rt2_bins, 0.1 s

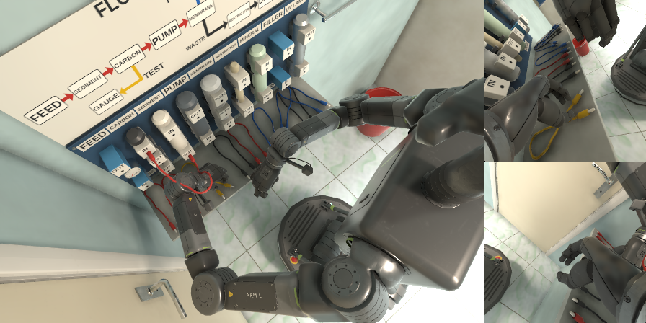R 315 86 62, 0 0 -100, 8 100 0, 21, tips 15 29 124, 24 65 125, 6 65 125, -10 40 66, -21 39 60. L 477 172 44, 0 0 -100, 7 100 0, 21, tips 15 -28 124, 24 -65 125, 6 -64 126, -10 -40 66, -22 -40 59. Base. Camera 151 279 972, 31 -23 -92, -79 -61 -11

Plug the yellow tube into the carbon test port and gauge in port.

0 128 128 128 128 128 128 200 128 128 128 128 128 128 128 128 128 128 128 128 128 128 128 127 127 129 128 128 128 200 128 128 128 128 128 128 128 128 128 128 128 128 128 128 128 128 128 128
